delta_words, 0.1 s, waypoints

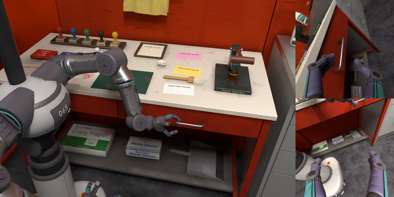R -131 705 506, 32 51 79, 88 14 -45, 83, tips 0 -50 96, 8 49 97, -8 49 97. L 110 692 792, 86 39 33, -12 78 -61, 34, tips 0 23 96, 8 -22 97, -8 -22 97. Camera 757, 0 58 81, 100 0 0

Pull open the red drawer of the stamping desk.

R down 1 L right 5 down 5 away 5 close 2t500498500i500500500m500500500
